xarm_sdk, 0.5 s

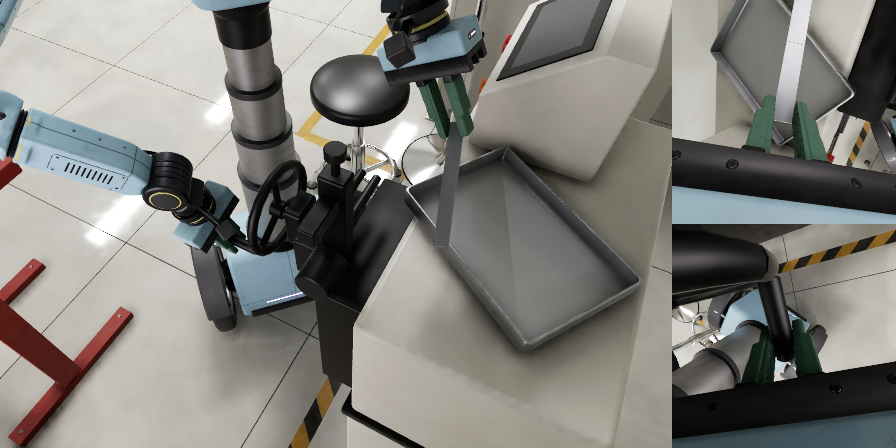R 338 -117 184, -2 33 -94, 68 -69 -25, 18. L 492 194 520, 45 26 -85, -63 -58 -52, 19. Camera 908 -78 964, -57 16 -81, 29 96 -2
right.set_servo_cartesian([338.0, -116.6, 184.2, -165.0, -11.9, 41.7])
right.set_gripper_position(141)
left.set_servo_cartesian([492.3, 193.9, 519.7, -148.8, -5.6, -50.7])
left.set_gripper_position(148)

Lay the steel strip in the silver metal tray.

right.set_servo_cartesian([339.2, -116.5, 185.2, -165.1, -11.9, 41.3])
right.set_gripper_position(94)
left.set_servo_cartesian([512.3, 212.9, 470.3, -162.4, -30.2, -17.2])
left.set_gripper_position(1)
